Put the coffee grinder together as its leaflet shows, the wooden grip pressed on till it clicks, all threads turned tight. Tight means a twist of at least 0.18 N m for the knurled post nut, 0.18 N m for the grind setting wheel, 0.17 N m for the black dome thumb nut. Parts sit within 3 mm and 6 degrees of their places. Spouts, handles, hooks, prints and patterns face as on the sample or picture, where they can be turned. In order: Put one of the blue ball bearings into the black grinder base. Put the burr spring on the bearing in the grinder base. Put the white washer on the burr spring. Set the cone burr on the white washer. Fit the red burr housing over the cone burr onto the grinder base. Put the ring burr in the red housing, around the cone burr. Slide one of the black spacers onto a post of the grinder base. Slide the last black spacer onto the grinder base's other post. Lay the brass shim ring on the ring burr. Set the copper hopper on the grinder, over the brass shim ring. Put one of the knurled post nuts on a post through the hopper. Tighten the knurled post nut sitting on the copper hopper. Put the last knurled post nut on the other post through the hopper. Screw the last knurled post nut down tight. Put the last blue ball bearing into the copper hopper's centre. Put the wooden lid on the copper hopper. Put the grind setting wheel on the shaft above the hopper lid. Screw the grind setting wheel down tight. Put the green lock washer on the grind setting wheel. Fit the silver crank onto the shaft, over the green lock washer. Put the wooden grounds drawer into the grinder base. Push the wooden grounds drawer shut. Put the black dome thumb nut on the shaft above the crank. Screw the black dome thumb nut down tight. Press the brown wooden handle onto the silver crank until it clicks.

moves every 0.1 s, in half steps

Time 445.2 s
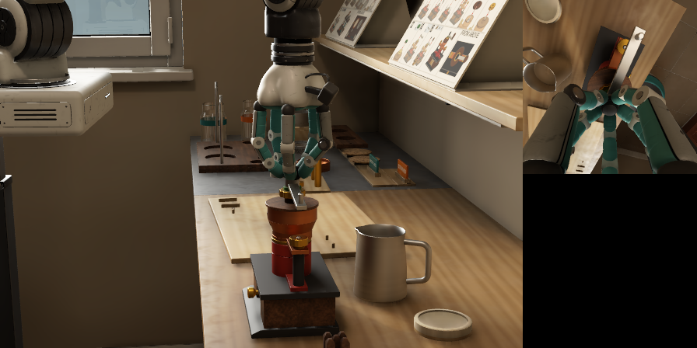C513 R510569549499600500411499546019t500482646i517495646m510514646r489515646l483494646e442455604

hold
Rt500506497i490504495m494492495r506491495l509504496
Rt500502499i496501498m498497498r502497498l503501498
R500498503t500499500i501500500m500501500r500501500l500500499
Rl499500500
Rt500499500m500500499r499500500
Rt500499500i500500499m500500499r499500500l499500500
Rt500497500i502499500m501501500r498501500l497499500
R497498503500500497500t500498500i502499500m501501500l498499500
Rm501501500
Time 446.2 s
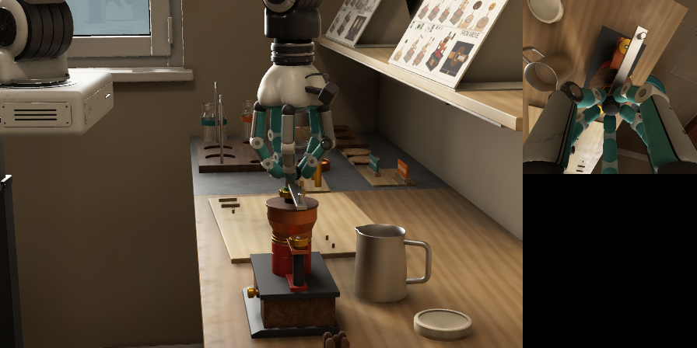C513 R511569549500600500411500546027t500479646i521494647m512517647r487517647l480493646e442455604

hold
Rm501501500r500501500
R499496501500496500500t500499500i501500500r499501500l499500500
R499496501500490500500
R497496500500474500500
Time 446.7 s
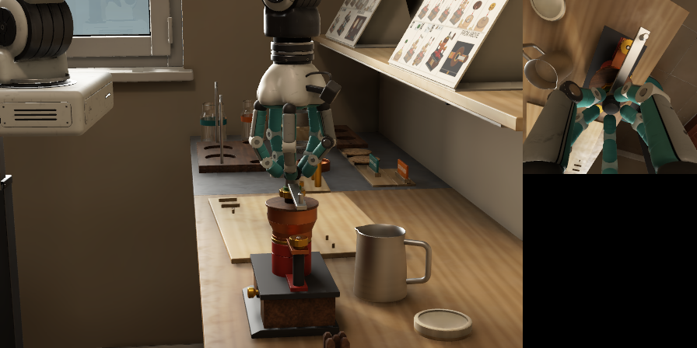C513 R511568549500600500409500541029t500478646i521493647m513518647r487518647l479493646e441455604

R497498500500452500500
R499498501500426500500
R499498501499406501500t500499501
R499498501499398501500
R499498501500396500500
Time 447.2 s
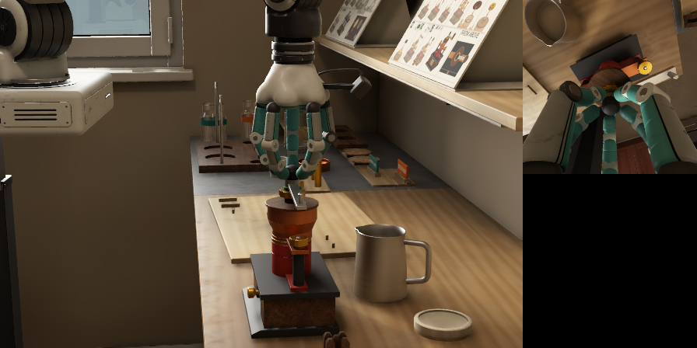C513 R511568549499600500407499463030t500477647i522493647m513518647r486518647l479493646e442455604

R497498500501396499500
R497498500500396500500
R499498501500396500500
R499498501500396500500
R497498500500396500500
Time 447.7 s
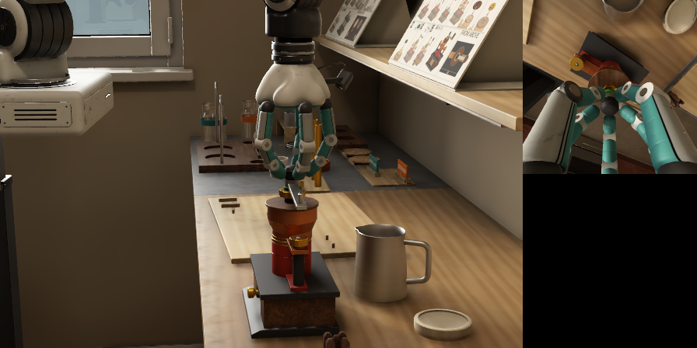C513 R511568549500600500481500402030t500477647i522493647m513518647r486518647l479493646e442455604

R499498501500396500500
R499498501500396500500
R499498501500396500500
R499498501500396500500
R499498501500396500500
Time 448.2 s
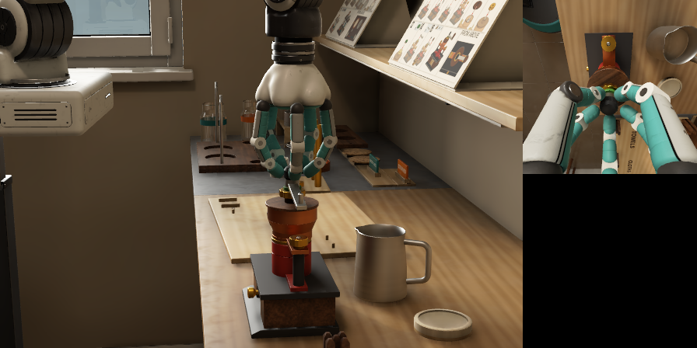C513 R511568549500600500572500430030t500477647i522493647m513518647r486518647l479493646e442455604

R497500500500396500500
R496500501500396500500
R497498503500396500500
R499496501500398500500
R499498501500398500500
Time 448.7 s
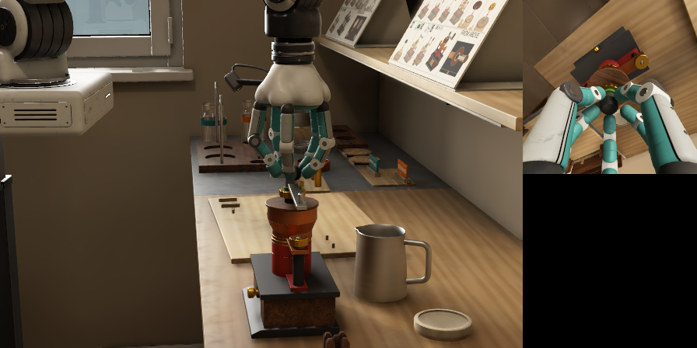C513 R511568549500600500598500521030t500477647i522493647m513518647r486518647l479493646e442455604

R499498501500396500500
R499498501499396499500
R497498500499396499500
R497498500500396500500
R499498501500396500500
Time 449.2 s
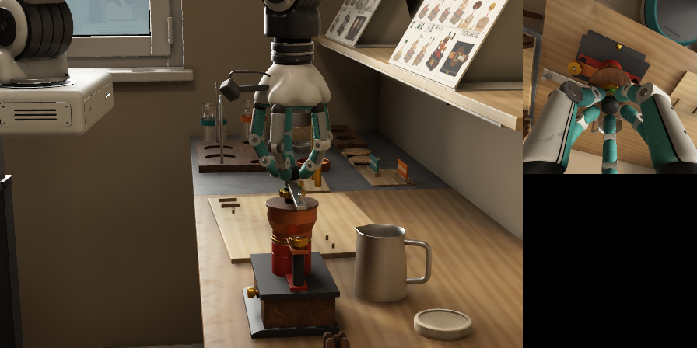C513 R511569549500600500535500594030t500477647i522493647m513518647r486518647l479493646e442455604

R499498501500396500500
R497498503499396501500
R497498500499396499500
R499498501499410499500
R497498500500432500500t500502500i499500500m500499500r501499500
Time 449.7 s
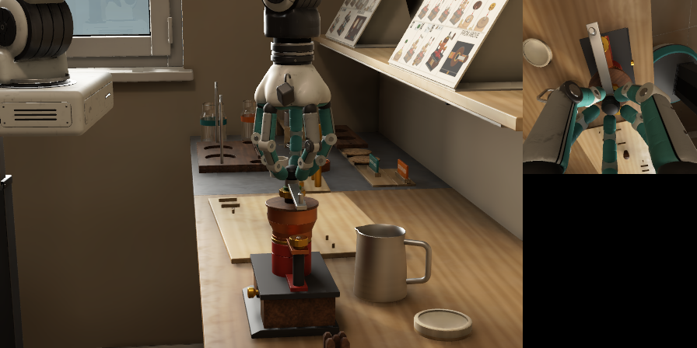C513 R511569549500600500447500585030t500477647i522493647m513518647r486518647l479493646e441455604

R499498501500458500500t500505500i496501500m498496500r503497500l503501501
R499500501500478500500t500506500i495501500m497496500r503496500l504501501
Rt500506500i495501500m497496500r503496500l505501500
R499500501500498500500t500501500i499500500m500500499r503495500l506502500
R499500501500502500500i500500499m500500499r501499499l506502499
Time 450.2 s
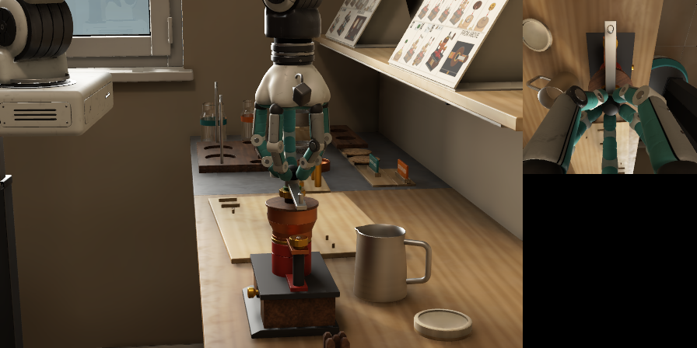C513 R511569549500600500435500576022t500481648i519494648m512517647r489515648l483494648e442455604

R497500503500506500500t500505497i494502497m496495497r503496497l504501497
R496500501500522500500t500510496i488504495m493490496r506492495l508503495
R497500500500542500500t500510496i487504494m493489495r506491495l509503495
R499500501500566500500l510503495
R497500503500590500500t500510494i488505493m493489493r507489493l512503493
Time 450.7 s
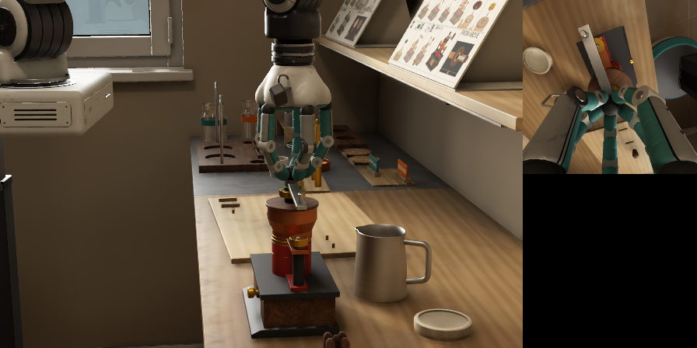C513 R511569549500600500470500595020t500483647i517494647m511515647r490514647l484495647e442455604

R497500503500602500500t500511494i486506492m492488492r508488492l513503492
R497500503500604500500t500512494m491488492l514503492
R497498503500604500500m492488493
R497498503500606500500
R497500503501606499500i486507492
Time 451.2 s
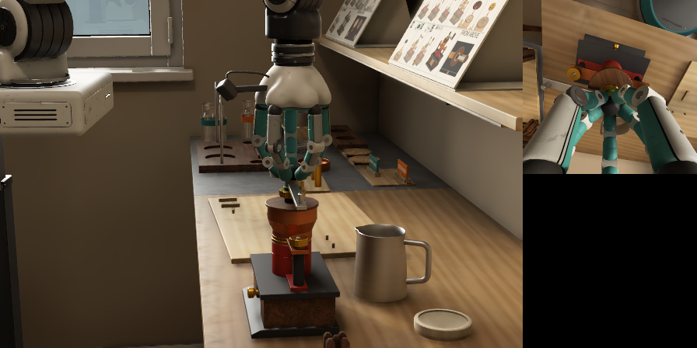C513 R510569549499600500564500577019t500483647i517494647m510515647r490514646l484495646e442455604

R498500504501604499500
R498498504500604500500
R498498504500604500500
R498500504500604500500
R500500503500606500500
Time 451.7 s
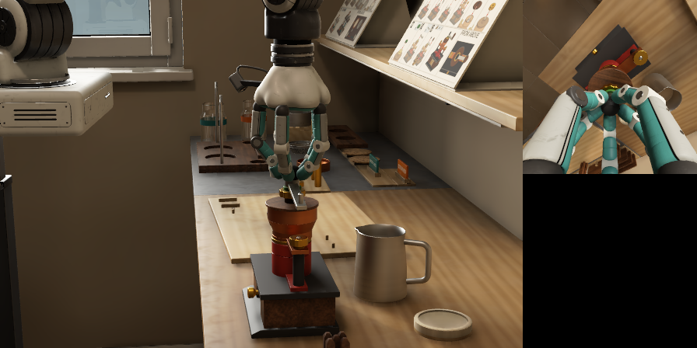C513 R510569549499600500599501488019t500483647i517494647m510515647r490514646l484495646e442455604

R500498503500606500500
R500498503500604497500
R500500503500604497500
R500498503500604500500
R500498503500604500500m494487493l514502493
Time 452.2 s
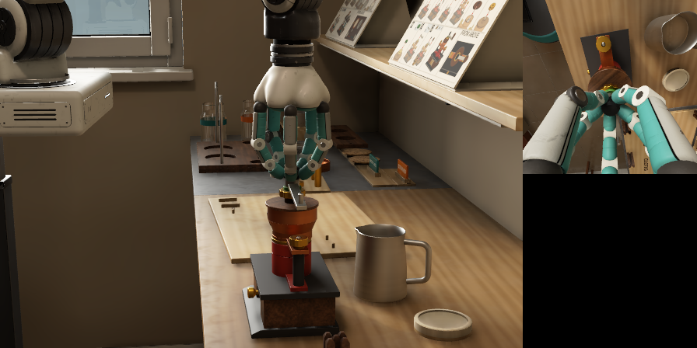C513 R510569549499600500544501410019t500483647i517494647m510515647r490514647l484495646e442455604

R501500501500606500500
R501500501499606499500
R501498501499604499500
R501498501501604499500
R501500501501606499500
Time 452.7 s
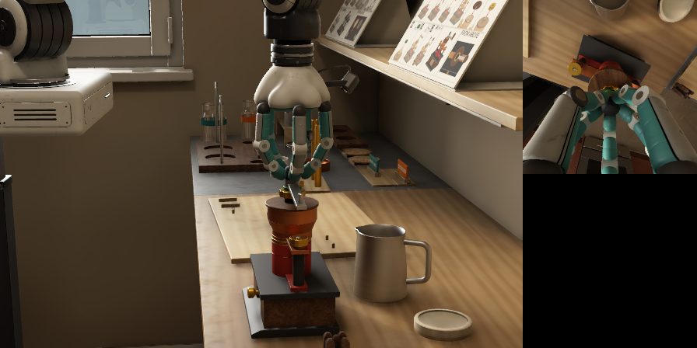C513 R510569549500600501448500415019t500483647i517495647m510515647r490514647l484494647e442455604

R500500500499606499500
R500498500499604499500m494486492l514504492
R500498500500604500500
R500500500500604500500
R499500501500604500500
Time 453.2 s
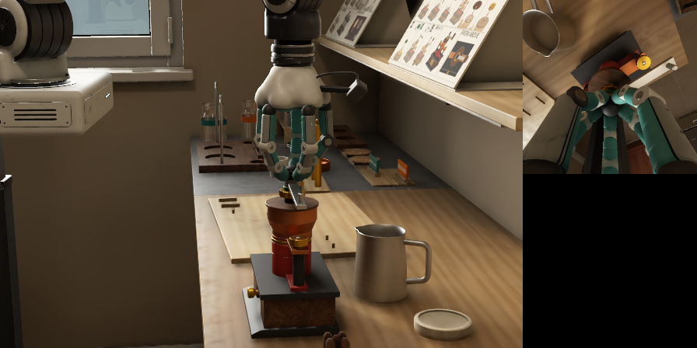C513 R511569549500600500400500498019t500483647i517494647m511515647r490514647l484495646e442455604

R499498501500596500500
R499498501500576500500
R499500501499550499500
R499498501499522499500
hold
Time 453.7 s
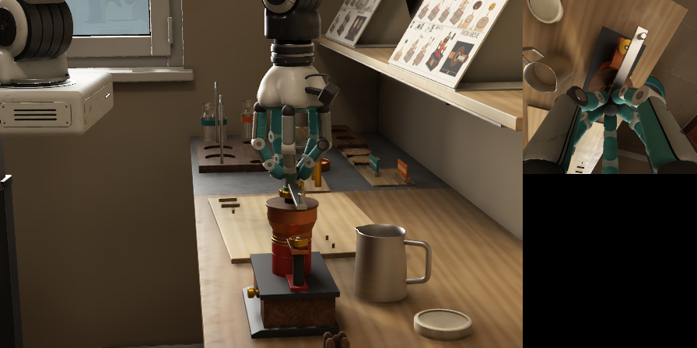C513 R511569549500600500411500546019t500483647i517494647m511515647r490515647l484495646e442455604

hold
Rt500506497i492504496m496492496r504493496l508501496
Rt500501500i499500500m500499500r500499500l501500500
Rt500499500i501500500m501500500r500501500l499500500
hold
Rt500499499i500500499m500500499r499500499l499500499
Ri501500499m500501499r499500499
Rt500495500i504499500m502503500r497503500l496498500
Rt500495500i505498500m503504500r497504500
Rt500497500i503499500m502502500r498502501
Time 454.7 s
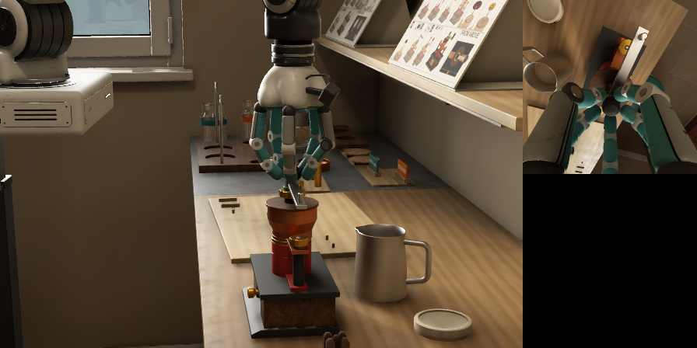C513 R511569549500600500411500546030t500478647i522493647m514519647r487518646l480494646e442455604

Ri500500499m500500499r499500500
Ri499500500m499499500
R497496500500498500500m499499500
R497496500500484500500i499500500
R499498501500464500500
R497498503500442500500
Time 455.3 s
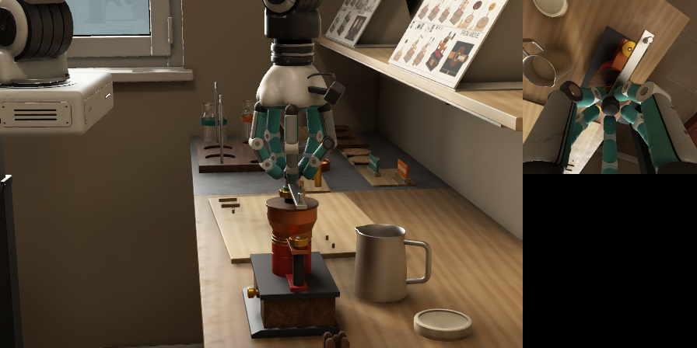C513 R511569549500600500406500533030t500477647i522493647m514519647r486518647l478493646e442455604

R497498503500418500500
R497498500500402500500
R497498500500396500500
R499498501500396500500
R499498501500396500500
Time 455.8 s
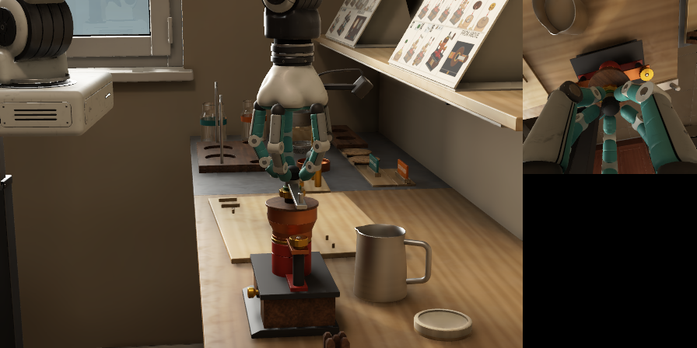C513 R511569549500600500415500447030t500477647i522493647m513519647r486518647l478493646e442455604

R499498501500396500500
R497498500500396500500
R497498500500396500500
R499498501500396500500
R499498501500396500500
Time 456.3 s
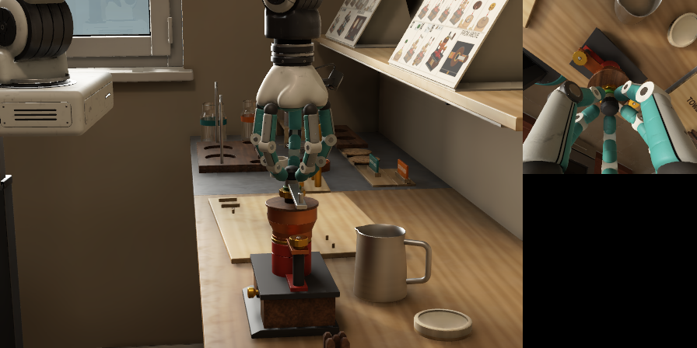C513 R511569549500600500498500400030t500477647i522493647m513519647r486518647l478493646e442455604

R499498501500396500500
R499498501500396500500
R499498501500396500500
R497498500500396500500
R497498500500396500500
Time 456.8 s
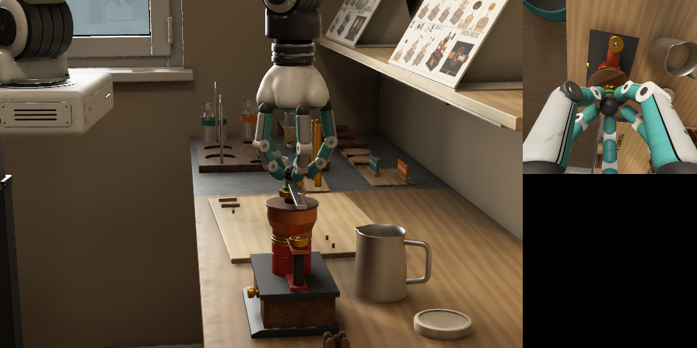C513 R511569549500600500583501444030t500477647i522493647m513519647r486518647l478493646e442455604

R499498501500398500500
R499498501499398499500
R499498501499396499500
R497496503500396500500
R497496503499396501500
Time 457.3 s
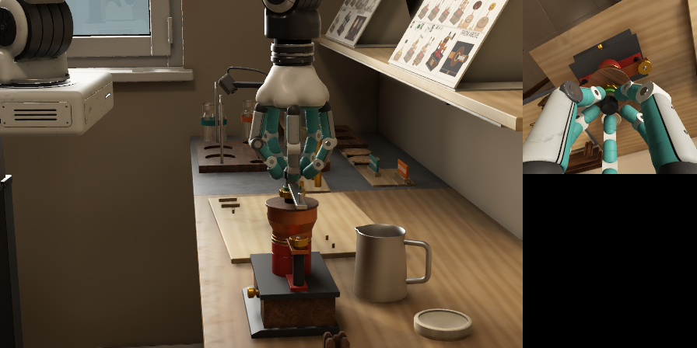C513 R511569549500600500592500538030t500477647i522493647m513519647r486518647l478493646e442455604

R497498500499396501500
R499498501500396500500
R499498501500396500500
R497498500500396500500
R497498500500396500500
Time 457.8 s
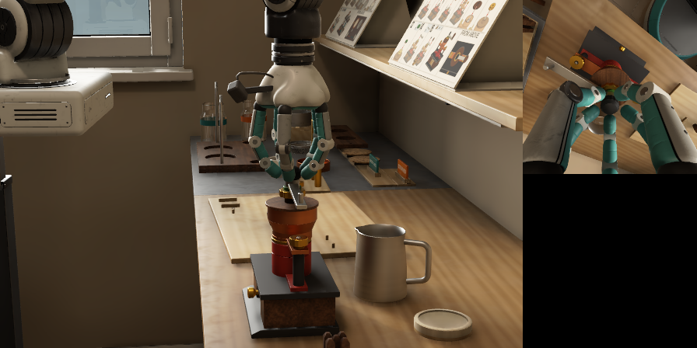C513 R511569549500600500518500598030t500477647i522493647m513519647r486518647l478493646e442455604

R499498501500396500500
R499498501499400499500
R499498501499420499500
R496498501500442500500t500503500i498501500m499498500r501498500l502501500
R497498503500466500500t500506500i495502500m497496500r503496500l504501500
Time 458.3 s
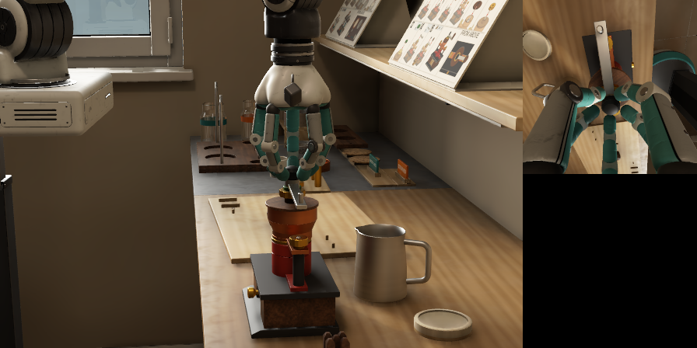C513 R511569549500600500441500580029t500478647i522493647m513519647r487518647l479493646e442455604

R499500501500484500500t500506500m497496500l505501500
Rt500506500i495502500m497495500r503496500l505501500
Rt500501499i500500499m500499500r503496500l505502500
R499500501500504500500t500503498i497501499m498497498r501498499l502501499
R499502501500510500500t500507496i492502496m495492495r504494496l506502496
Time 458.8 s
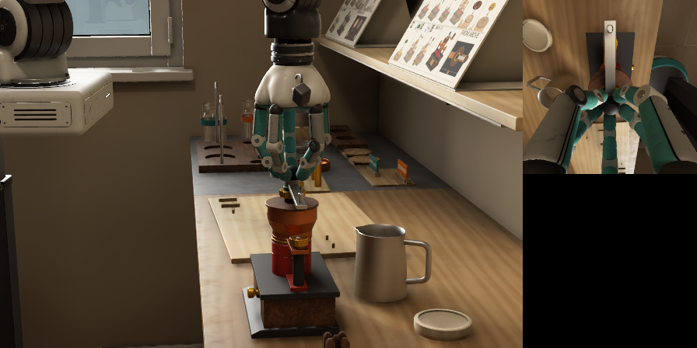C513 R511569549500600500436500577022t500481647i519494647m512516648r489514647l483494647e442455604

R497500500500530500500t500511495i486504493m492488493r507491493l511503493
R499500501500552500500t500512494i485505492m491487492r508489492l513504493
R499500501500576500500t500510495i488505494m492489493r507491494l511502494
R497498503500596500500t500509496i490505494m493491494r505492495l509501495
R497498503501604499500t500510495i488506493m492490493r506491494l511501494
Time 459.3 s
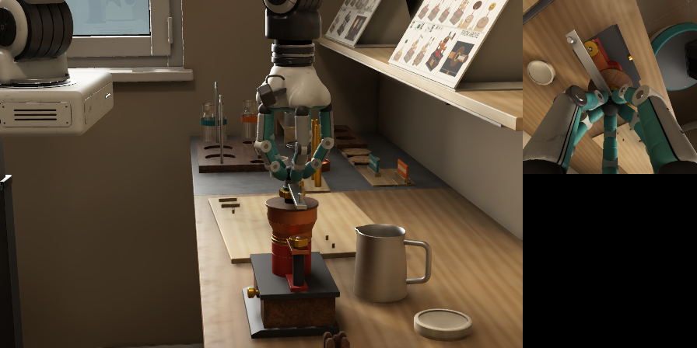C513 R511569549500600500488500599019t500482647i518494647m511515647r490514646l484495646e442455604

R497500503501604499500t500512494i486506492m491488492r507489493l513502493
R497498503500604500500i487506493m492488493
R497498503500606500500
R498498504500606500500
R498498504500604500500
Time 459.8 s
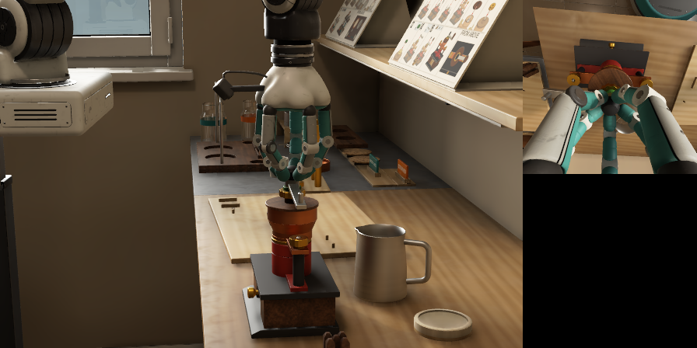C513 R510569549500600500577500564019t500482647i517494646m510515646r490514646l484495646e442455604

R498498504500604500500
R498498504501604499500
R500498503501604499500
R500498503500606500500i488507493l514501493
R500498503500606500500
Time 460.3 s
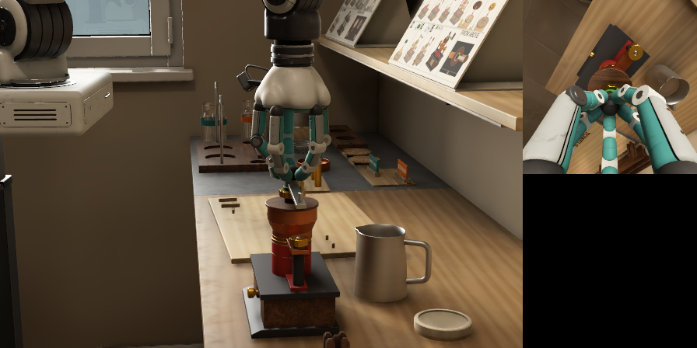C513 R510569549499600500595501470019t500482647i517494646m510515646r489514646l484495646e442455604

R500498503500604497500
R500498503500604497500
R500498503500604500500
R500498503500606500500
R500498503500606500500
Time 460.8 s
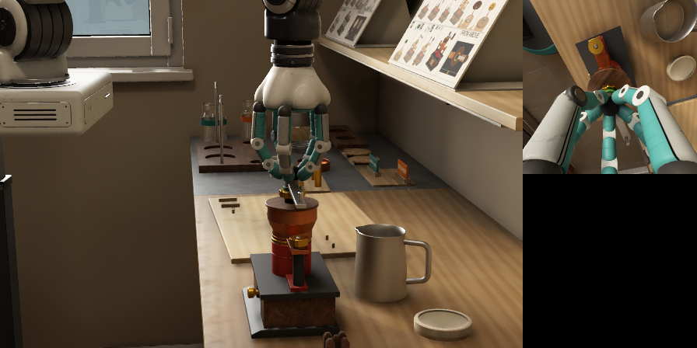C513 R510569549499600500526500404019t500483647i517495646m510515647r489514646l484494646e442455604

R500498503500604497500
R501498501499604499500
R501498501500604500500
R501498501500604500500i487505493m494487492r509489492
R499498501499606499500
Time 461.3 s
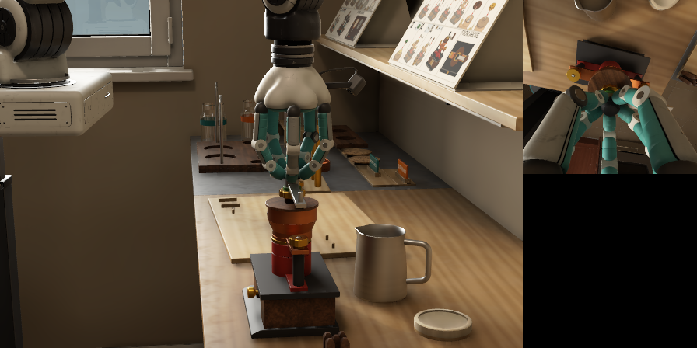C513 R510569549499600500434500425019t500483647i517495646m510516647r489514646l484494646e442455604

R499498501499606499500
R500498500501604499500
R500498500501604499500
R499498501500604500500
R499498501500588500500
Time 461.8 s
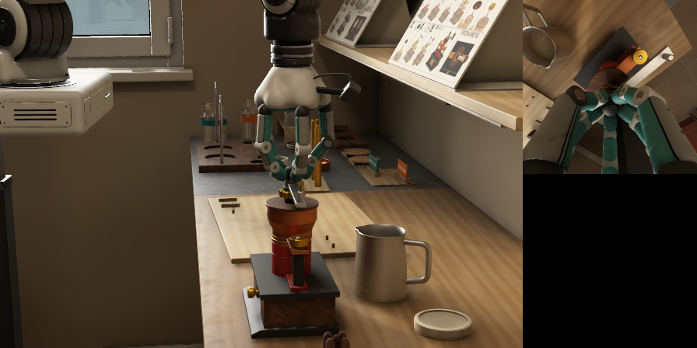C513 R511569549500600500401500516019t500483647i517494646m511515647r490514646l484495646e442455604

R499498501500566500500
R499498501500538500500
R499498501500514500500t500508496i491504495m495490495r505491495l510500495
Rl509500495
hold
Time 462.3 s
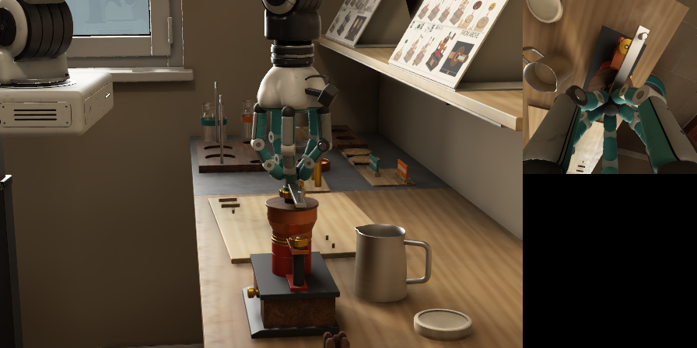C513 R511569549500600500411500546020t500483647i518494647m511515647r490514646l484495646e442455604

Rt500507497i492504496m495492496r504493496l508500496
Rt500503499i496502499m498496499r502497499l503500499
Rt500499500i501500500m500500499r500501500l500500501
Rm500500499l499500500
Rm500500499r499500499
Rt500499500i501500500m500501500r499500500l499499500
Rt500498500i502499500m501502500r498502500l498499500
Rt500496500i504498500m503503500r498503500l496498500
Ri503499500m502502500l497499500
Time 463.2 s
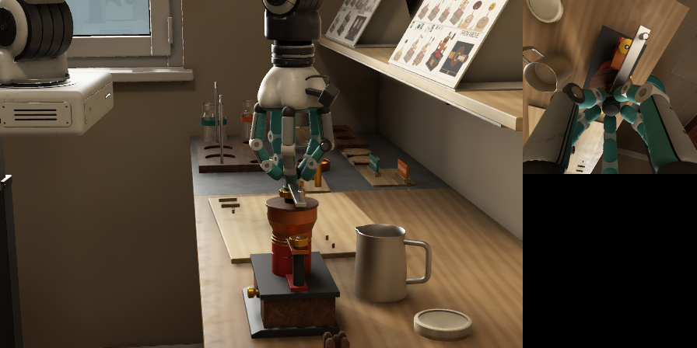C513 R511569549500600501411500546029t500478647i522493647m514519647r487518646l480493646e442455604

Ri501500500m501500500r499501500
Rt500499499l499500500
R497496500499498499500m499499500l499500500
R497496500499494499500
R497496503500476500500
R497498503500456500500
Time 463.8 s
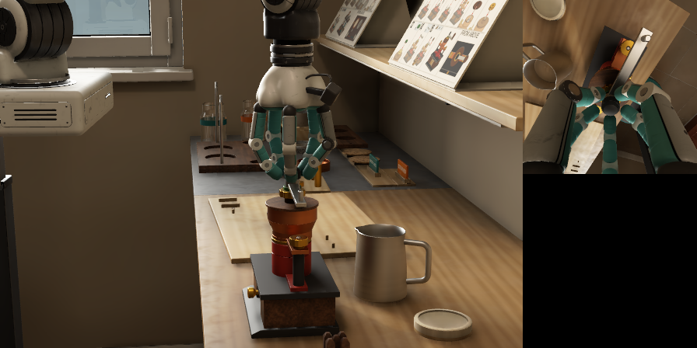C513 R511569549500600500408500538030t500477646i522493647m514519647r487518646l478493647e442455604

R499498501499432501500
R499498501499410501500
R499498501500398500500
R497498500500396500500
R497498500500396500500
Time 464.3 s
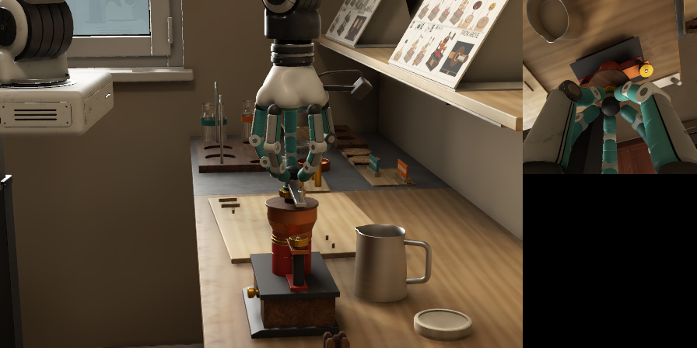C513 R511569549500600500410500457030t500477646i522493647m513519647r487518646l478493647e442455604

R499498501500396500500
R499498501500396500500
R499498501500396500500
R499498501500396500500
R497498500500396500500
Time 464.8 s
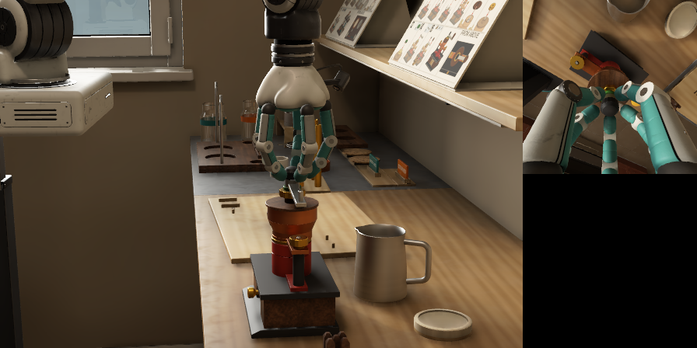C513 R511569549500600500486500401030t500477646i522493647m513519647r487518646l478493647e442455604

R497498500500396500500
R499498501500396500500
R499498501500396500500
R499498501500396500500
R499498501500396500500
